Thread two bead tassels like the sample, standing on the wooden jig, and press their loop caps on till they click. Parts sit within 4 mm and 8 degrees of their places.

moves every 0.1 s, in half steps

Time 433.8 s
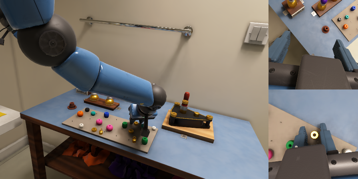C521 R509595403484577562597500525030e459511329 L403543439560577522535500406094e336514354

R500500500
hold
hold
hold
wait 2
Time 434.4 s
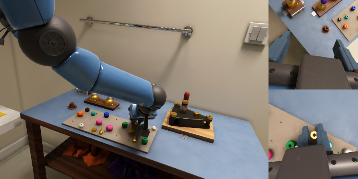C521 R509595403484577562597500525018e459511329 L403543439560577522535500406094e336514354

R495486504500502500500
R488470511500506500500
R472452526500514500500
R457438539500520500500
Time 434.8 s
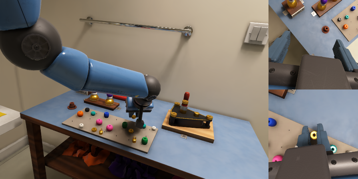C521 R505587407489577563599500517018e453512327 L403543439560577522535500406094e336514354

R448430548500524500500
R443426554500528500500
R441428555503530500500
R441430555503530500500
